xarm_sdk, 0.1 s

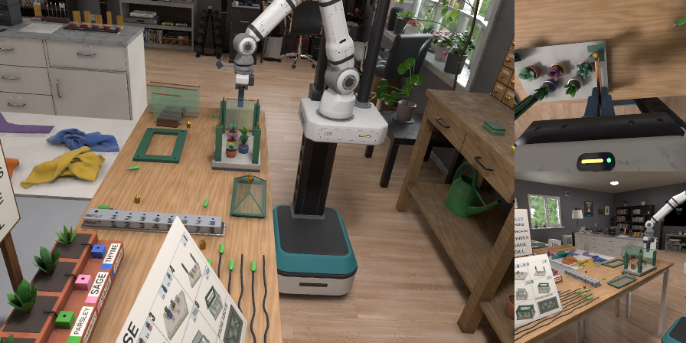R 207 -412 159, 0 0 -100, -100 1 0, 3. Base. Camera 1712 -427 733, -86 6 -50, 2 100 8
arm.set_servo_cartesian([206.6, -412.2, 159.4, -179.7, -0.2, -90.6])
arm.set_gripper_position(27)
base.move(0.0, 0.0, 0.0)

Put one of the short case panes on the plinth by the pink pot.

arm.set_servo_cartesian([206.9, -411.9, 144.1, -179.7, -0.3, -90.6])
arm.set_gripper_position(2)
base.move(-0.1, 0.0, 0.0)
